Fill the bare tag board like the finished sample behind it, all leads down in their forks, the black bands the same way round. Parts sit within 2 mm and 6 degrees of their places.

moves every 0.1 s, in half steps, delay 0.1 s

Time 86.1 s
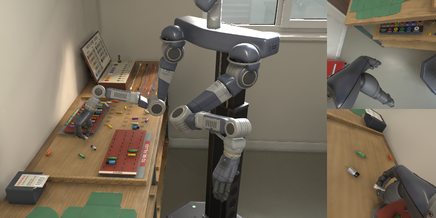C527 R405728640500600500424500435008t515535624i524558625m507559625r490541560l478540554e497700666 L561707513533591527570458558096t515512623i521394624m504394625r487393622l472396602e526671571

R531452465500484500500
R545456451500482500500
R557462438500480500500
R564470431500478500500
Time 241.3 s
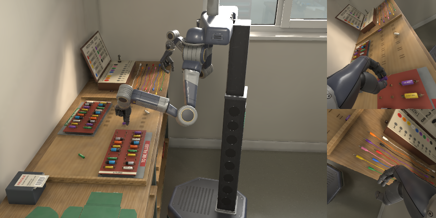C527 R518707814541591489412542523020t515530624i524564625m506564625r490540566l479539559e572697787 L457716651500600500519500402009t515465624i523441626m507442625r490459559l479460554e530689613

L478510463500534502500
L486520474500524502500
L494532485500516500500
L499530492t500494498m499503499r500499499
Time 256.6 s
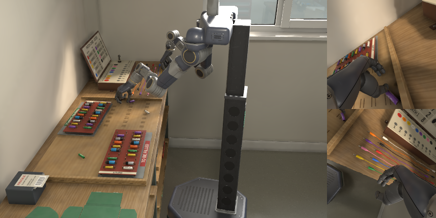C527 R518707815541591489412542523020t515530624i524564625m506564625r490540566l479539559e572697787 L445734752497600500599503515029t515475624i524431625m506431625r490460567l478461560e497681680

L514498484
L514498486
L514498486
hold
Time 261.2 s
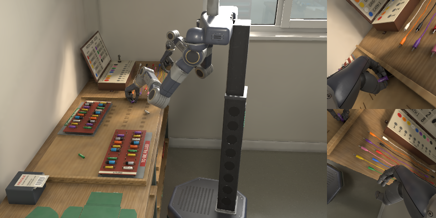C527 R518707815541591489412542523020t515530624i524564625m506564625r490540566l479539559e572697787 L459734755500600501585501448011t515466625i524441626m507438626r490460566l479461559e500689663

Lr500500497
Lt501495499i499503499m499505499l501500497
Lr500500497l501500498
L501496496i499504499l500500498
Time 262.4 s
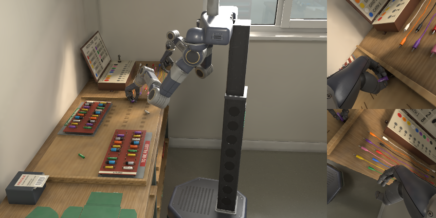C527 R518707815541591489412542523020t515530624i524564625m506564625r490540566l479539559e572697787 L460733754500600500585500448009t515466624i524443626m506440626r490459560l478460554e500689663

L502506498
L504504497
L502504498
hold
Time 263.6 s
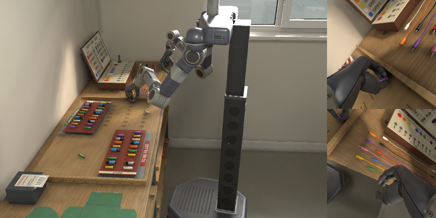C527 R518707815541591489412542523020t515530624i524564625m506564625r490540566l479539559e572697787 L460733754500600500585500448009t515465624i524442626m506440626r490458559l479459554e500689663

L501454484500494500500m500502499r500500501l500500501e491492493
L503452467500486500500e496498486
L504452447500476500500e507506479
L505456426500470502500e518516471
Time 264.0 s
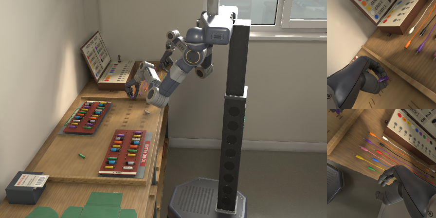C527 R518707815541591489412542523020t515530624i524564625m506564625r490540566l479539559e572697787 L460724751500600500588500453009t515466625i524442626m507440626r490458560l478459555e499688662

L504462410500466502500t501493498e528522461
L504472398500466500500e540526457
L506482394500466500500r500500499l501500499e548526458
L506492396500466500500i499504499
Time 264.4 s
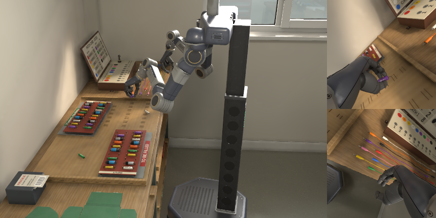C527 R518707815541591489412542523020t515530624i524564625m506564625r490540566l479539559e572697787 L460716733499600501597502475009t515465624i524442626m507440626r490458560l478459555e505693653

L506498396498464500500
L506500396498464500500
L506502396498466500500
L506502396498466500500
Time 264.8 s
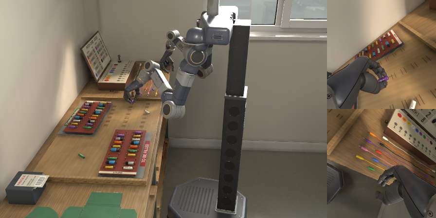C527 R518707814541591489412542523020t515530624i524564625m506564625r490540566l479539559e572697787 L461714710498600501600502502009t515465624i524442626m507440626r490459560l479459554e520699646

L506502394498464500500
L506502394498464502500
L506502396498466502500
L506500398498466500500
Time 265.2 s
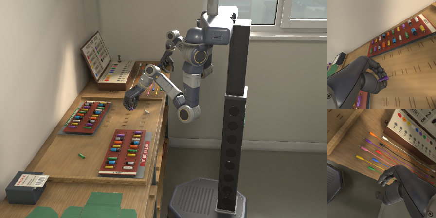C527 R518707814541591489412542523020t515530624i524564625m506564625r490540566l479539559e572697787 L462715688497600501596503528009t515465624i524442626m507440626r490459559l479459554e541703649

L504500396498466500500
L504502396498466500500
L506502396498466500500t500495499i499503499
L506500396498464502500i499504499e514496524
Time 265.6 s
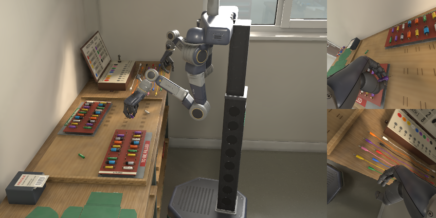C527 R518707815541591489412542523020t515530624i524564625m506564625r490540566l479539559e572697787 L463715665497600499586503552009t515465624i524442626m507440626r490459559l479459554e553702657

L504500398498464502500e502498516
L504500398498466500500i500503499m500502500r500500501l500500501
L504500396498466500500t501494498
L506500396498466500500
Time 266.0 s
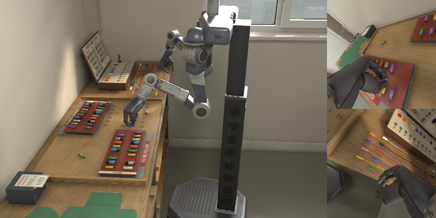C527 R518707815541591489412542523020t515530624i524564625m506564625r490540566l479539559e572696787 L464715643497600498569504572009t515466625i523443626m507440626r490459560l479459554e553702660

L506500398498466500500
L504500398498466500500
L504500398498466500500
L506502398498464500500
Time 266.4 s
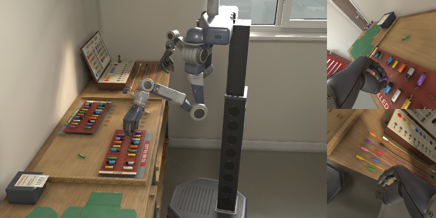C527 R518707814541591489412542523020t515530624i524564625m506564625r490540566l479539559e572697787 L465715620497600496548505588009t515465624i524442626m507440626r490459560l478459555e548703655

L504506398498464500500
L504512406498466500500
L504520420498468500500e480496461
L505524443498474500500
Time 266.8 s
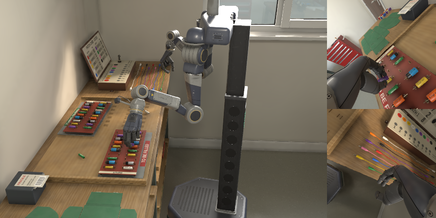C527 R518707814541591489412542523020t515530624i524564625m506564625r490540566l479539559e572697787 L466717598499600495523506597009t515465624i524442626m507440626r490459560l478459555e540702647

L504526463498482500500i499504499
L503522481
L501514494500498500500
L502506500
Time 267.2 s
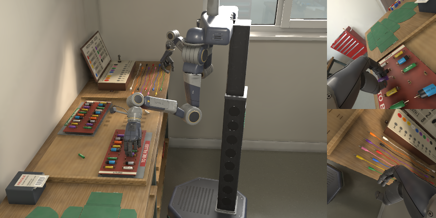C527 R518707814541591489412542523020t515530624i524564625m506564625r490540566l479539559e572697787 L466722589500600494509506599009t515465624i524442626m507440626r490459560l478459555e539702643

hold
L502500500
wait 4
L502500502
hold
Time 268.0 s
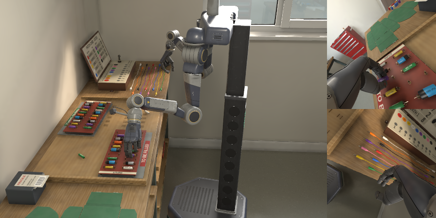C527 R518707814541591489412542523020t515530624i524564625m506564625r490540566l479539559e572697787 L466723589500600494509506599009t515465624i524442626m507440626r490459560l478459555e539702643

hold
hold
L502500500500490500500
L500502500500482500500
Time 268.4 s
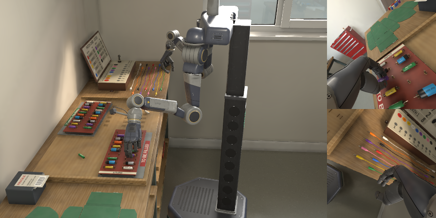C527 R518707814541591489412542523020t515530624i524564625m506564625r490540566l479539559e572697787 L466723589500600494508506599009t515465624i524442626m507440626r490459560l478459555e539702643

L498504498500480502500
L499508496500482500500
L502512498500490500500
L500514500
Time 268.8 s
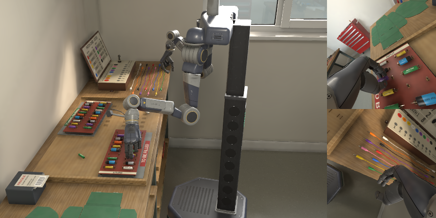C527 R518707814541591489412542523020t515530624i524564625m506564625r490540566l479539559e572697787 L466725589501600494494506600009t515465624i524442626m507440626r490459560l478459555e536701641

L502514500
L502512500
L502508500
hold
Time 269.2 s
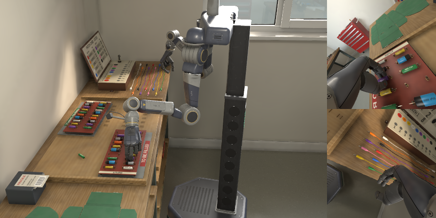C527 R518707814541591489412542523020t515530624i524564625m506564625r490540566l479539559e572697787 L466728589500600494494506600009t515465624i524442626m507440626r490459560l478459555e536701641

L502500500
L502500500
hold
hold
Lt501497499i500502499m500501499
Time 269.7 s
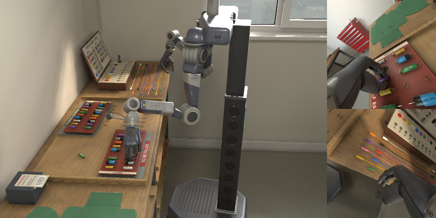C527 R518707814541591489412542523020t515530624i524564625m506564625r490540566l479539559e572697787 L466728589500600494494506600009t515465624i524442626m507440626r490459560l478459555e537701641

Lt500501500i500501500m500501500
Lt500502500i500498500m500498500
Lt500503500i500497500m500497500
Lt500504500i500496500m500495500
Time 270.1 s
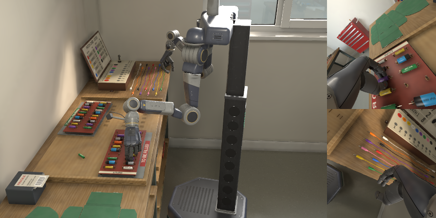C527 R518707814541591489412542523020t515530624i524564625m506564625r490540566l479539559e572697787 L466728589500600494494506600012t515467624i524441626m507439626r490459560l478459555e537701641

Lt500503500i500496500
hold
Lt500499500m500497500
L502498498t500499500m500497500
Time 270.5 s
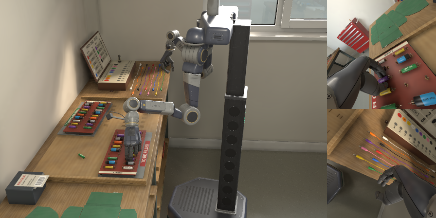C527 R518707814541591489412542523020t515530624i524564625m506564625r490540566l479539559e572697787 L466728589500600494494506600018t515470624i524438626m507436626r490459560l478459555e537701641

L502492498
L502480500
L502468500i500499500m500501500r500500501l500501501
L498460500500502500500m500502500r500500502l500500502
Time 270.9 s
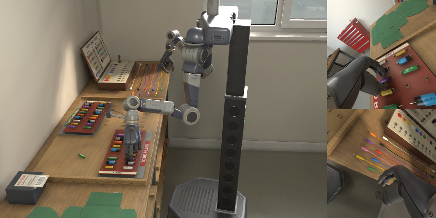C527 R518707814541591489412542523020t515530624i524564625m506564625r490540566l479539559e572697787 L466725589500600494494506600019t515469624i524437626m507433626r490459560l478459555e536701641

L490458504500506500500m500503500l500500502
L477466508502514500500i500500499m500502499r500500502l500500502
L459476512502524500500r500500502
L440486519502530500500r500500502l500500501e475488471
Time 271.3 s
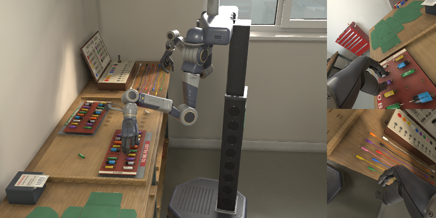C527 R518707814541591489412542523020t515530624i524564625m506564625r490540566l479539559e572697787 L462717590500600494502506600018t515469624i524437625m507436625r490459563l478460557e533700638

L425494524502532500500r500500502l501500501e466484467
L415498527504534499500e461482470
L412498530504536501500r500501501e458480474
L411502528504534501500r500501501l500501501
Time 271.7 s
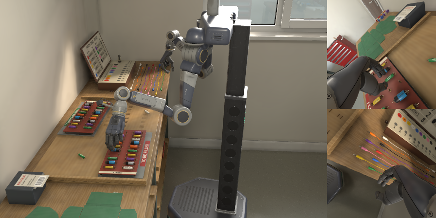C527 R518707814541591489412542523020t515530624i524564625m506564625r490540566l479539559e572697787 L444716596500600496527503596018t515469624i524436625m507436625r490459565l479460558e526697631

L413508528502534500500
L413518528502536500500
L414530530502536502500
L421536526502534502500
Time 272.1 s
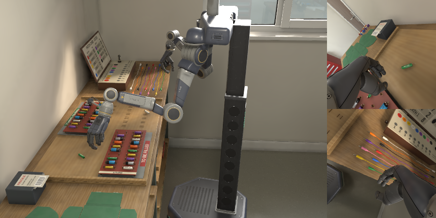C527 R518707814541591489412542523020t515530624i524564625m506564625r490540566l479539559e572697787 L425719602500600499551501586018t515469624i524436625m507436625r490460566l478461559e516692627

L435540522502532500500
L452534516502526502500
L471522509502518502500e487488492
L486512504
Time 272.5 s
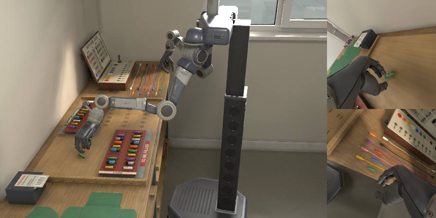C527 R518707814541591489412542523020t515530624i524564625m506564625r490540566l479539559e572697787 L411727607500600500569500573018t515469624i524436625m507436625r490460566l478461559e508688626

L496504501500504502500
hold
L504500499500500500500
hold
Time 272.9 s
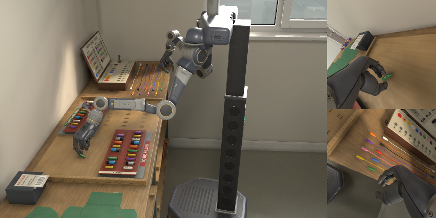C527 R518707814541591489412542523020t515530624i524564625m506564625r490540566l479539559e572697786 L410728607500600501571500570018t515469624i524436625m507436625r490460566l478461559e508687625

L500500498500498500500
L495500497
L491502495500498500500
L489506494500498500500
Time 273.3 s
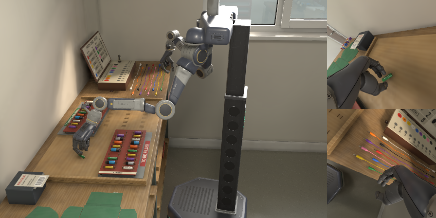C527 R518707814541591489412542523020t515530624i524564625m506564625r490540566l479539559e572697786 L409729607500600500570500571018t515469624i524436625m507436625r490460566l478461559e507686625

L491514495500498500500
L497522496
L502524500
L502518502
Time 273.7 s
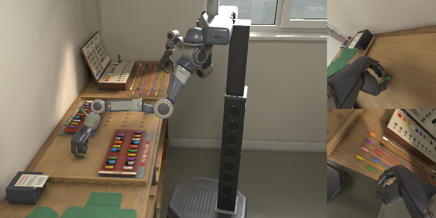C527 R518707814541591489412542523020t515530624i524564625m506564625r490540566l479539559e572697787 L407732606500600501569499572018t515469624i524436625m507436625r490460566l478461559e505685626

L502510500
hold
hold
hold
Lt500496500i500503500m500504500
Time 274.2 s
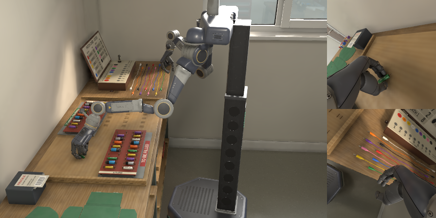C527 R518707814541591489412542523020t515530624i524564625m506564625r490540566l479539559e572697786 L407734606500600501569500572018t515469624i524436625m507436625r490460566l478461559e505685626

Lt500495500
Li500504500m500505500
Lt500494499i500504500m500504500
Lt500495499i500504500
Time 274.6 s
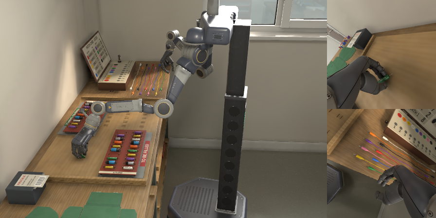C527 R518707814541591489412542523020t515530624i524564625m506564625r490540566l479539559e572697787 L407734606500600501569499572013t515468625i524440625m507441625r490460566l478461559e505685626

Lt501493498i500501500r500500499
Lt501491498i499501500m499502499r500500497l501500498
hold
Li499502499r500500497l501500497
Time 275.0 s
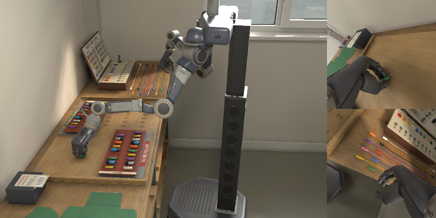C527 R518707814541591489412542523020t515530624i524564625m506564625r490540566l479539559e572697787 L407734606500600501569499572009t515466624i523442625m506443625r490460564l479461558e505685626

Lm500502499r500500497
L502502498l500500498
L502496498r500499498l500499498
L502490498r500499498
